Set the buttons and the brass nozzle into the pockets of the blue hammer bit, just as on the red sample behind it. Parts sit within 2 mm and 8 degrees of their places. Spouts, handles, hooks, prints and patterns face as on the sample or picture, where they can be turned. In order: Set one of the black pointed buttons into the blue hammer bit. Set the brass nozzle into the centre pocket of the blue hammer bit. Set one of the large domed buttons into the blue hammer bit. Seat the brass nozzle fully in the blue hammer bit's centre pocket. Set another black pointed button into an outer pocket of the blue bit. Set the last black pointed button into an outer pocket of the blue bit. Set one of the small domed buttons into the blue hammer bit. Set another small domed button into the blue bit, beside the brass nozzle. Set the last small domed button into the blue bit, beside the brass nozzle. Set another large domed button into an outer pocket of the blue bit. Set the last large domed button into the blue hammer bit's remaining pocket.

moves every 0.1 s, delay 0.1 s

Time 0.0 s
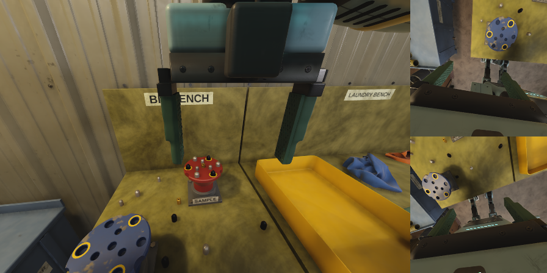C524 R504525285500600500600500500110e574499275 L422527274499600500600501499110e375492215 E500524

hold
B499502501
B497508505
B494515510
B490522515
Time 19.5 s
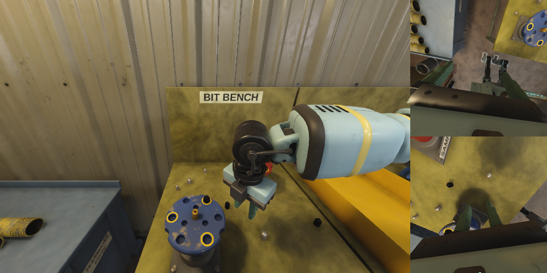C524 R526589315507600507568500427033e592522283 L422527274499600500600501499110e375492215 E500524

R536537504496491503500
R525535503497493502500
R514529501498495502500
R506520501
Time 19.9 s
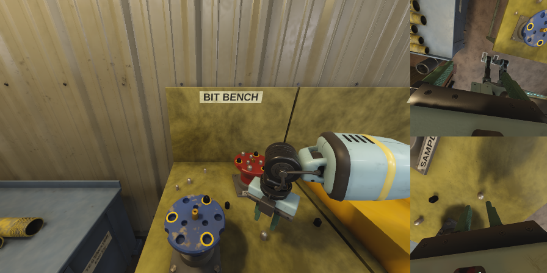C524 R541605316501600501578500437033e606535279 L422527274499600500600501499110e375492215 E500524

R502511500499499500500
R500505500
hold
hold
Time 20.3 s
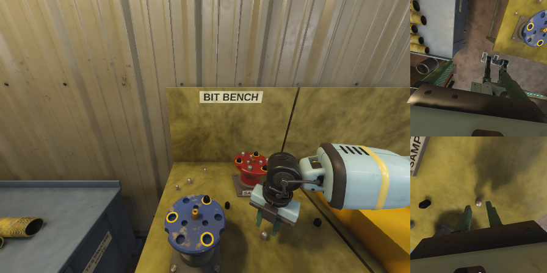C524 R543610316500600500579500439033e607537279 L422527274499600500600501499110e375492215 E500524

hold
R499505500
R498511499
R498514499
R499513499e498502502
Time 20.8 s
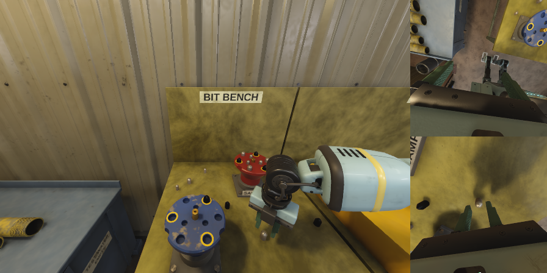C524 R542613316500600500579500438033e606539280 L422527274499600500600501499110e375492215 E500524

R500510500
R500507500
hold
hold
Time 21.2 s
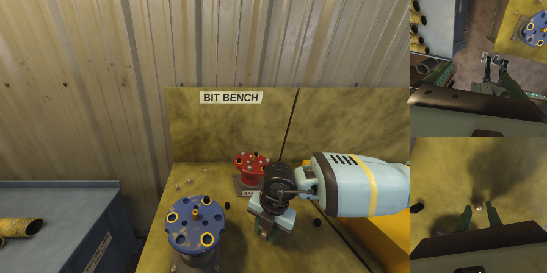C524 R542617316500600500579500438033e606539280 L422528274499600500600501499110e375492215 E500524

R500500500500500500467
hold
hold
hold
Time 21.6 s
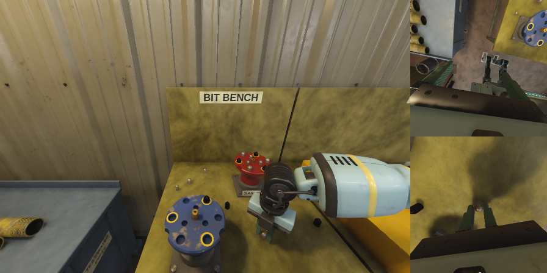C524 R542617316500600500579500438018e606539280 L422528274499600500600501499110e375492215 E500524

R500498500
R499489500
R497476499
R492463498
